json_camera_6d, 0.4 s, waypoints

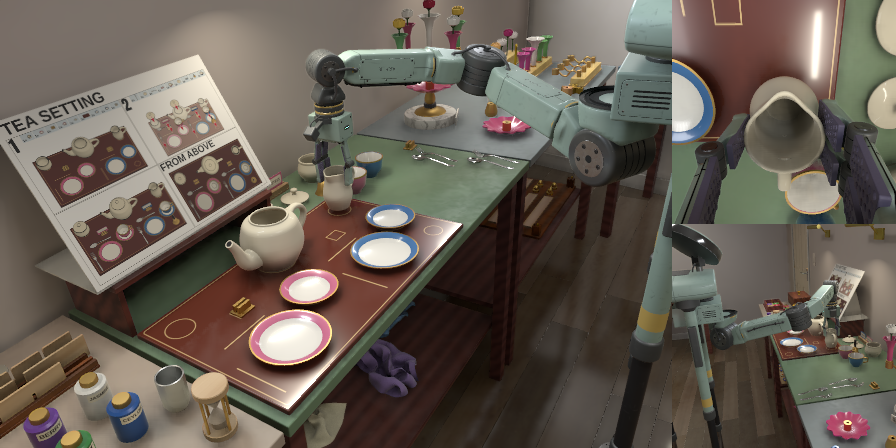R 0 -113 1312, 9 87 49, -81 -22 54, 56. Base. Camera 643, -9 -87 -49
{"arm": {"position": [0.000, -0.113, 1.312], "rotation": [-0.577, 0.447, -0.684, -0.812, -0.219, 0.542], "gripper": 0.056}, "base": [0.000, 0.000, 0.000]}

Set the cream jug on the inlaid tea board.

{"arm": {"position": [0.002, -0.104, 1.317], "rotation": [-0.577, 0.447, -0.684, -0.812, -0.218, 0.542], "gripper": 0.073}, "base": [0.000, 0.000, 0.000]}
